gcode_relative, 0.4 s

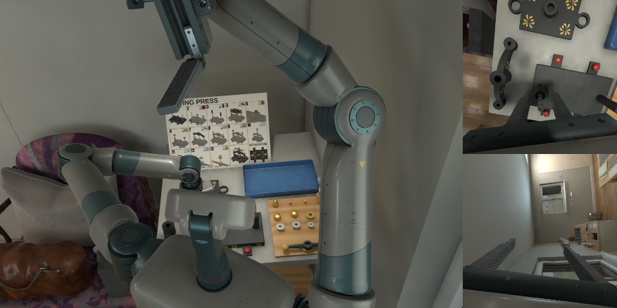R -2 -6 1904, -93 -35 9, 1 -25 -97, 128. L 451 360 933, 0 0 -100, 78 -62 0, 44. Base. Camera -316 -307 2119, 63 41 -66, 49 -87 -7

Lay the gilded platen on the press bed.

T2 G91 G1 X16.6 Y11.7 Z4.2 A-0.1 B0.1 C-3.1 S44.4
